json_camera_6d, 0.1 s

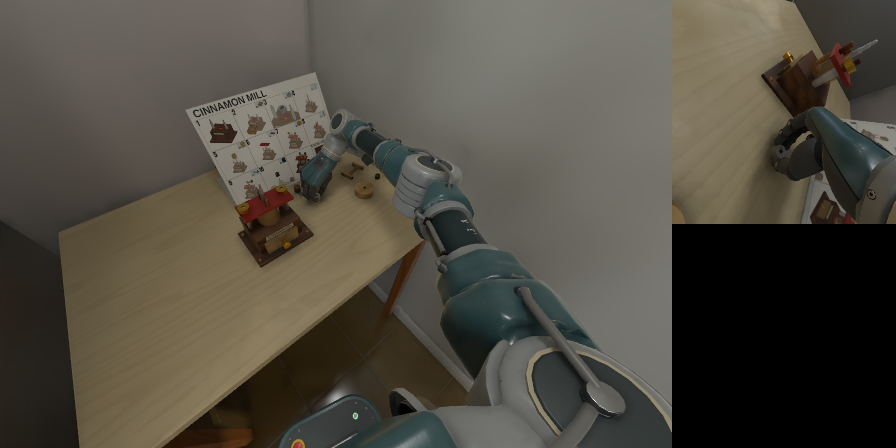R -61 -90 769, -15 52 84, -69 56 -46, 17, tips 14 27 125, 24 59 126, 6 59 126, -10 40 67, -22 39 60. Base. Camera 553, 0 -64 -77
{"arm": {"position": [-0.061, -0.090, 0.769], "rotation": [0.713, 0.647, -0.272, -0.686, 0.562, -0.462], "gripper": 0.017, "thumb": [0.014, 0.027, 0.125], "index": [0.024, 0.059, 0.126], "middle": [0.006, 0.059, 0.126], "ring": [-0.010, 0.040, 0.067], "little": [-0.022, 0.039, 0.060]}, "base": [0.000, 0.000, 0.000]}

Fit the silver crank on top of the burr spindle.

{"arm": {"position": [-0.061, -0.090, 0.768], "rotation": [0.713, 0.646, -0.271, -0.686, 0.563, -0.461], "gripper": 0.001, "thumb": [0.015, 0.034, 0.124], "index": [0.024, 0.055, 0.125], "middle": [0.006, 0.058, 0.125], "ring": [-0.010, 0.040, 0.066], "little": [-0.021, 0.039, 0.060]}, "base": [0.000, 0.000, 0.000]}
